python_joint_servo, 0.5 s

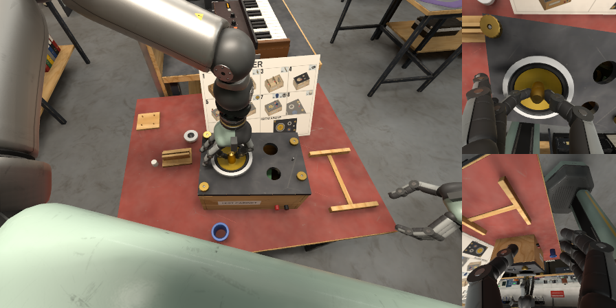R joints 112 92 -119 113 -73 30 -73, 363 -371 963, -6 57 -82, -99 -11 0, 70, tips 0 -45 145, 23 44 147, 0 43 147, -23 43 147. L joints 114 22 -116 122 -65 11 -67, 421 81 978, 0 1 -100, 28 -96 -1, 16, tips 0 15 143, 23 -87 141, 0 -18 146, -23 -78 145. Torso joints 760. Base. Camera 122 14 1472, 52 12 -85, 23 -97 0
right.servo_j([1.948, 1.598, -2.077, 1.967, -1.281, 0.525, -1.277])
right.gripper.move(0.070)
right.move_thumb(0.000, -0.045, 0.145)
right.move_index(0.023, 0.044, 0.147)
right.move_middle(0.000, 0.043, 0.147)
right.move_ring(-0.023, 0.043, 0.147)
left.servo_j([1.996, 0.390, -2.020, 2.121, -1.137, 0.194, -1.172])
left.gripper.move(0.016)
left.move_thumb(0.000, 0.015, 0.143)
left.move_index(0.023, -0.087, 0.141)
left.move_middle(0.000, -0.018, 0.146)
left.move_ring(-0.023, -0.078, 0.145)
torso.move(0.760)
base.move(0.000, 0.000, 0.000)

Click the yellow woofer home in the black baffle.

right.servo_j([1.945, 1.597, -2.079, 1.966, -1.278, 0.523, -1.277])
right.gripper.move(0.071)
right.move_index(0.023, 0.043, 0.147)
right.move_ring(-0.023, 0.044, 0.147)
left.servo_j([2.032, 0.392, -2.012, 2.126, -1.139, 0.232, -1.165])
left.gripper.move(0.000)
left.move_thumb(0.000, -0.021, 0.119)
left.move_index(0.023, -0.089, 0.140)
left.move_middle(0.000, 0.037, 0.100)
torso.move(0.761)
